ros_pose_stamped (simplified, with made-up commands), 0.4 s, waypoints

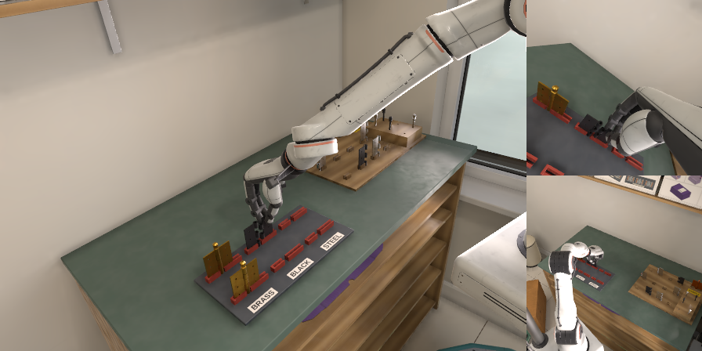R 546 430 85, 6 3 -100, 97 24 7, 0, tips 22 56 176, 34 75 178, 9 75 177, -14 60 79, -31 59 72. Base. Camera -154 782 671, 76 -39 -51, -51 -85 -11
pose: {position: {x: 0.5456, y: 0.4304, z: 0.0850}, orientation: {x: 0.614, y: 0.788, z: 0.032, w: 0.015}}
gripper: {position: 0.0000}
thumb: {thumb_x: 0.0217, thumb_y: 0.0564, thumb_z: 0.1758}
index: {index_x: 0.0337, index_y: 0.0754, index_z: 0.1777}
middle: {middle_x: 0.0089, middle_y: 0.0752, middle_z: 0.1772}
ring: {ring_x: -0.0143, ring_y: 0.0601, ring_z: 0.0794}
little: {little_x: -0.0312, little_y: 0.0591, little_z: 0.0719}
base: {forward: 0.0000, left: 0.0000, turn_left: 0.000}

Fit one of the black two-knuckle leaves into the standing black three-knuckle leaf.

pose: {position: {x: 0.5441, y: 0.4332, z: 0.0861}, orientation: {x: 0.615, y: 0.788, z: 0.032, w: 0.014}}
gripper: {position: 0.0002}
thumb: {thumb_x: 0.0235, thumb_y: 0.0737, thumb_z: 0.1693}
index: {index_x: 0.0316, index_y: 0.0669, index_z: 0.1745}
middle: {middle_x: 0.0086, middle_y: 0.0676, middle_z: 0.1732}
ring: {ring_x: -0.0147, ring_y: 0.0604, ring_z: 0.0792}
little: {little_x: -0.0305, little_y: 0.0591, little_z: 0.0717}
base: {forward: -0.0002, left: 0.0002, turn_left: 0.000}
